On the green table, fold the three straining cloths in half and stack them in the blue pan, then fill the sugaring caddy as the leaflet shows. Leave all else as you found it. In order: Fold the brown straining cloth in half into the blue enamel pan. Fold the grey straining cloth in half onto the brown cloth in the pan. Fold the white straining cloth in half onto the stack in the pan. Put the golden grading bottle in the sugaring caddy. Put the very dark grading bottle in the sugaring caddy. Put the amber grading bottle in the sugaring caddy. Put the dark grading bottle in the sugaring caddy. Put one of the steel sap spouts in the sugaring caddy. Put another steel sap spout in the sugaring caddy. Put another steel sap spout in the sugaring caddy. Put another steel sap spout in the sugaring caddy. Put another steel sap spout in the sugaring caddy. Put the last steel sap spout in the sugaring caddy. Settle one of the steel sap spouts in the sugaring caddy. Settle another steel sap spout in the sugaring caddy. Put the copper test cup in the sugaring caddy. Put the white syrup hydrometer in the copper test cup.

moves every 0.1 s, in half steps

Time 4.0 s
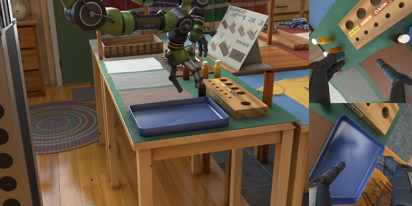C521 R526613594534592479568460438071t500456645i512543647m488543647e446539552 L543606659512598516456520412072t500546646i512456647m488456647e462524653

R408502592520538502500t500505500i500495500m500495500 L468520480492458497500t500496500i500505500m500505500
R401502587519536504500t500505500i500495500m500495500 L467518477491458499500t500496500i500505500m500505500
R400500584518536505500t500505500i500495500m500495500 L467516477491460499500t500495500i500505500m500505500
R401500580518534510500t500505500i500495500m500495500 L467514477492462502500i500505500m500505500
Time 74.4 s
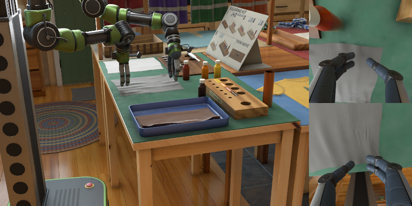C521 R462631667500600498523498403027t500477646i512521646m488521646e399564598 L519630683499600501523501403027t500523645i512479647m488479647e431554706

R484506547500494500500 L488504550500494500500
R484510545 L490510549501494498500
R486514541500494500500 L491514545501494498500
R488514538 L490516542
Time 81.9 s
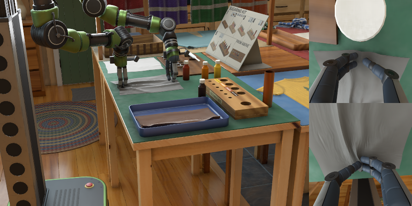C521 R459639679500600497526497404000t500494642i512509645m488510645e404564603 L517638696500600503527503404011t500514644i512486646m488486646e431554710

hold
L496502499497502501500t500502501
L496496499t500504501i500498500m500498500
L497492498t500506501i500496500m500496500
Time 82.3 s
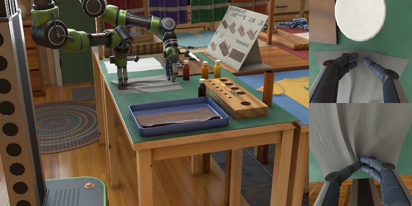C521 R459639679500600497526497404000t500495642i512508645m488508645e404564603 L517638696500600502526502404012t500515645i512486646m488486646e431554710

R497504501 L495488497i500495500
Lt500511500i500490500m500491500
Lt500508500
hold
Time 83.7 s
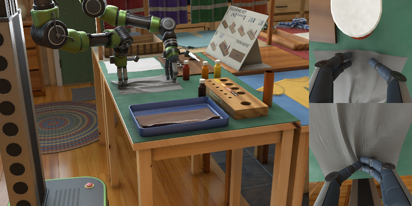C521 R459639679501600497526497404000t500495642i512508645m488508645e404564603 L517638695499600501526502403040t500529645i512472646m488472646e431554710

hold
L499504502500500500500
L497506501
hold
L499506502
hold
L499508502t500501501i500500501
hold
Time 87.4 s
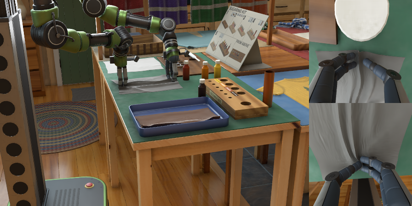C521 R459639679501600498526498404000t500495641i512508645m488507644e404564603 L517638696500600502526502404016t500515643i512480645m488484645e431554710

Lt500508503i500499501m500494502
R500500500 Lt500505502i500500501m500496501
Lt500505502m500496501
Lt500505502i500501501m500496501
Lt500506502
Lt500505502i500499501
Lt500500501i500501500m500500501
Lt500494498i500505499m500505499
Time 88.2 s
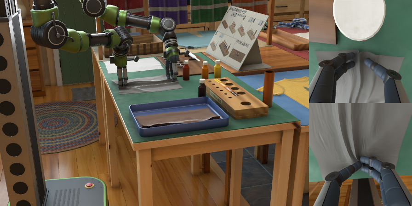C521 R459638679501600498526498404000t500495641i512508645m488506644e404564603 L517638695500600502526502404021t500518645i512479646m488481646e431554710

L497506501502500501500t500489495i500510497m500510497
Lt500488495
L497506498t500494498
Lt500499501i500506500m500502500
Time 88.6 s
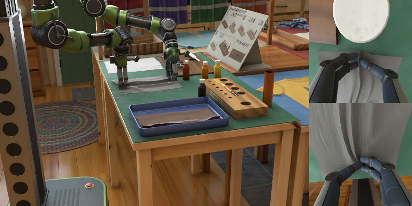C521 R459639679500600498526498404000t500495641i512508645m488506644e404564603 L517639696499600503526503404004t500507640i512483644m488489643e431554710

Lt500500501i500506500m500502500
L497506498i500505500m500501501
L497508498t500501501m500500501
Ri500482491 Lt500503502i500503500m500498501
Lt500504502i500502501m500497501
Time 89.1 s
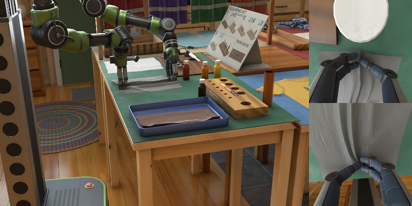C521 R459638679501600498526498404000t500495641i512508645m488506644e404564603 L517639696500600503526503404005t500509642i512484645m488490644e431554710

Lt500504502
Li500501501m500497501
Lt500503501m500497501
Li500500501
Lt500504501m500497501
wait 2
L497508498t500502501i500501501m500498501
Lt500497500i500505500m500502500
L497506498t500491497i500509498m500507498
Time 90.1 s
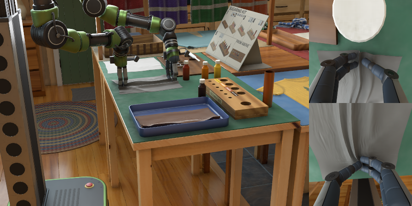C521 R459638679501600498526498404000t500495641i512508645m488506644e404564603 L517638696500600503527503404009t500511644i512483645m488488645e431554710

Lt500488495i500512497m500509497
Lt500492496i500511497
Lt500497499i500508498m500503499
Li500509498m500504499
L496504495t500493497i500512497m500507498
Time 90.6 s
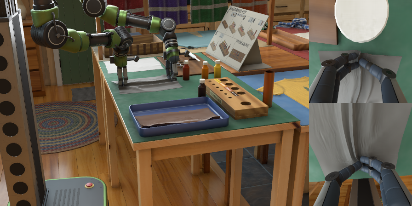C521 R459638679500600498526497404000t500495641i512508645m488506644e404564603 L517639696499600503527503404001t500506642i512484645m488491644e431554710

Lt500492496i500513496m500508497
hold
Lt500490495i500514496m500511496
L497506498t500484491i500518493m500515493
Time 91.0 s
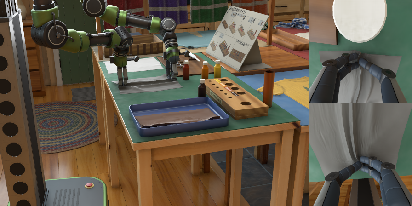C521 R459639679500600498526498404000t500495641i512508645m488506644e404564603 L517639696499600503526503404000t500505641i512487645m488491645e431554710

Lt500483490i500519492m500516492
Lt500483490i500519492m500516492
hold
hold
R497492501 L496496495500502500500
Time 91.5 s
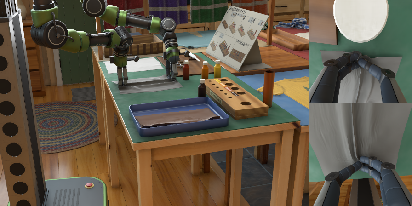C521 R459638679501600498526498404000t500495641i512508645m488506644e404564603 L517639696499600503526503404000t500504641i512489644m488492644e431554710

R497484501500502500500 L495488497
R496472499502504501500 L495474497502504501500m500517492
R494462501 L494462498502504501500t500483490
R492456502503504499500 L496454499502506501500
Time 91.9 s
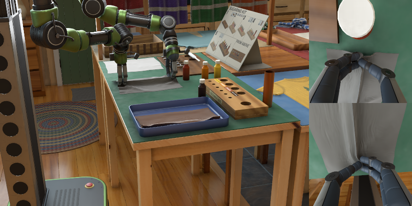C521 R459634679500600498525498403000t500495641i512508645m488506644e403564602 L517635695499600504525504403000t500503641i512491644m488492644e430554710

R492454504504504501500 L494454501502506501500
R494456505506504502500 L494454501503504502500
R495456507511502502500 L496456502
R494458508512502504500 L497456505504500501500
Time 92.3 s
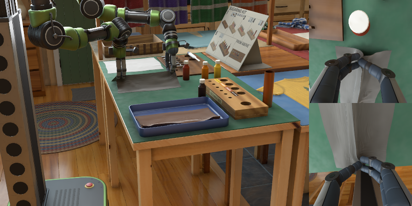C521 R458628680499600502523502403000t500495641i512508645m488506644e402564601 L516628696498600505523505403000t500503641i512491644m488492644e428555710

R493458510513500502500 L495456507504500501500
R492458512512500504500 L494456508504500501500
R493458514515500503500 L493458510
R493460517514500505500 L493458514504500501500
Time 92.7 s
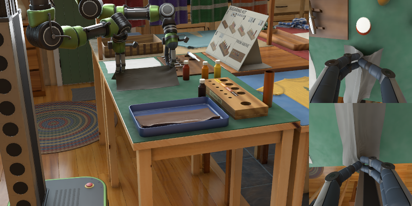C521 R457621682498600509523509403000t500495641i512508645m488506644e401564600 L515622697498600507522507403000t500503641i512491644m488492644e427556710

R492460519515500503500 L492460519
R491460523515500503500 L492460522506500502500
R490460525515500503500 L492460522
R491462528514500505500 L493460524
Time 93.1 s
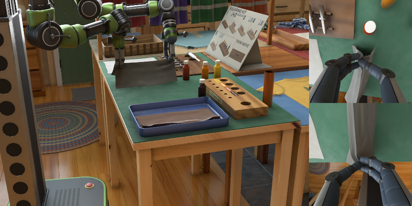C521 R456615686496599517522517404000t500495641i512508645m488506644e400564599 L515616700498600509522510403000t500503641i512491644m488492644e425556710

R490462529514500505500 L492460526504500501500
R490462532514500505500 L491462530504500501500
R490464532515500503500 L490464529
R490466532513500502500 L490466529503500502500
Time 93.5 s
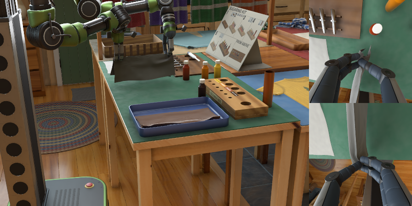C521 R455610691494597524522525406000t500495641i512508645m488506644e401564600 L513610705497599511522511403000t500503641i512491644m488492644e425557711

R490470529513500502500 L491470528503500502500
R491476523511500502500 L492476522
R493482517 L496482517
R495490511 L496488509503500499500
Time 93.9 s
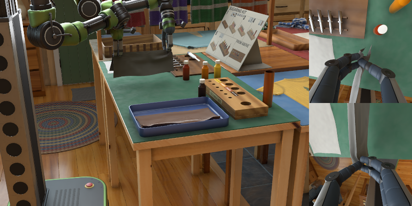C521 R454606695493596529522529407000t500495641i512508645m488506644e401564600 L513607708497599512522513403000t500503641i512491644m488492644e425557712

hold
hold
hold
hold
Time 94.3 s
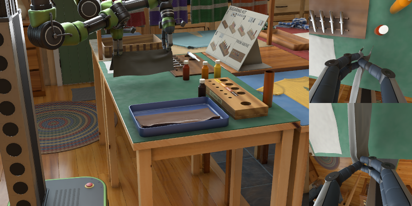C521 R454606695493595529522530407000t500495641i512508645m488506644e402564601 L512606709497599513522513403000t500503641i512491644m488492644e424557712

hold
hold
hold
hold
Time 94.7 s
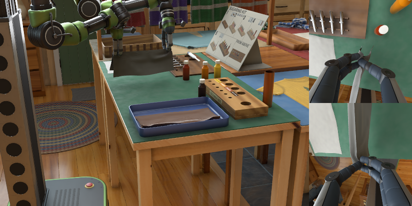C521 R454606695493595529522530407000t500495641i512508645m488506644e402564601 L512606709497599513522514403000t500503641i512491644m488492644e424557712

hold
hold
hold
hold
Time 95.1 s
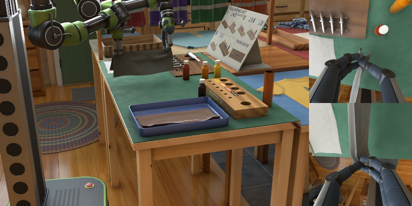C521 R454606695493595529522530407000t500495641i512508645m488506644e402564601 L512606709497599513522514403000t500503641i512491644m488492644e424557712

hold
hold
hold
hold
hold
